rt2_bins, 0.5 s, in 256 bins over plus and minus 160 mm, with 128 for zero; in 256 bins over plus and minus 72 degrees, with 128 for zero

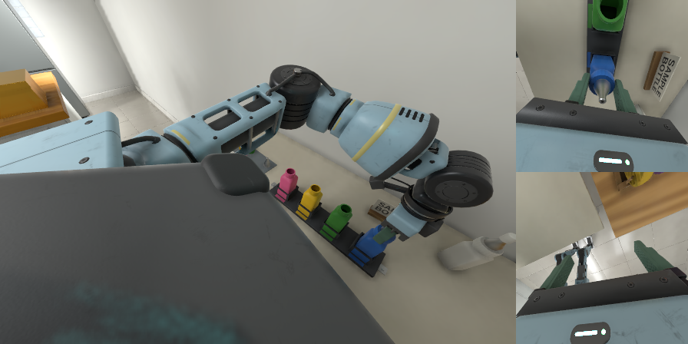R 352 -363 251, 0 -1 -100, 0 -100 1, 110. L 501 61 144, 1 1 -100, 100 8 1, 43. Base. Head 58 47. Camera 133 68 559, 36 59 -73, 85 -52 0

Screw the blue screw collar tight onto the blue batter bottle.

0 128 128 128 128 128 128 0 129 128 128 127 129 22 179 128 128 128 128 128
